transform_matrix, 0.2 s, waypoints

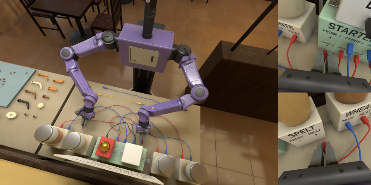R 594 -311 63, 69 -17 -71, -23 -97 1, 12. L 612 112 79, 70 11 -70, 15 -99 -1, 12. Base. Camera 745 72 993, -47 -6 -88, -21 98 5
right matrix: 0.689 -0.229 0.687 0.594 -0.155 -0.973 -0.169 -0.311 0.708 0.010 -0.706 0.063; gripper: 0.012
left matrix: 0.695 0.153 0.702 0.612 0.102 -0.988 0.114 0.112 0.711 -0.007 -0.703 0.079; gripper: 0.012
base: 0.000 0.000 0.000

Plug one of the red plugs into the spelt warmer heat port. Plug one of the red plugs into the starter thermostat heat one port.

right matrix: 0.703 -0.018 0.711 0.614 -0.013 -1.000 -0.012 -0.303 0.711 -0.001 -0.703 0.060; gripper: 0.000
left matrix: 0.703 -0.006 0.711 0.620 -0.004 -1.000 -0.005 0.115 0.711 0.001 -0.703 0.058; gripper: 0.000
